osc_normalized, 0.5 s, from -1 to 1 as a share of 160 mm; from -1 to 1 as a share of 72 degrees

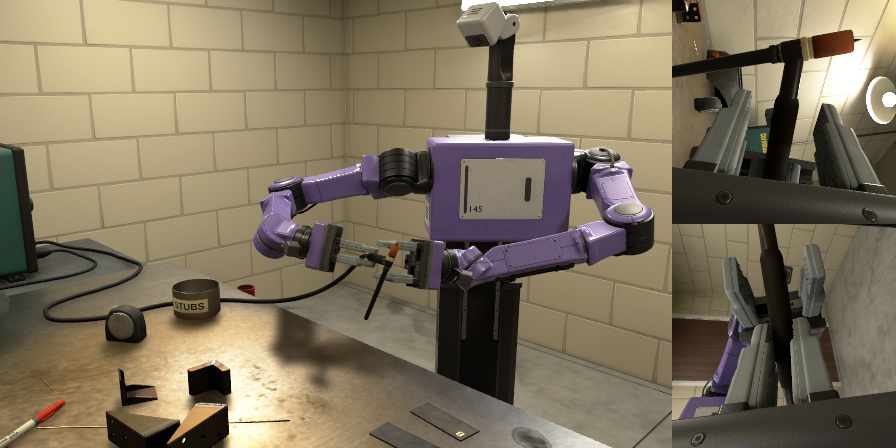R 429 -319 148, 31 94 -12, 25 -21 -94, 16. L 477 -294 155, 46 -86 22, -24 11 96, 50. Camera 1591 -329 479, -97 -5 -22, -5 100 -1

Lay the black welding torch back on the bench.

[0.154, -0.236, -0.041, -0.152, 0.110, -0.177, 1.00, -0.181, 0.513, 0.026, 0.000, 0.000, 0.000, -0.05]
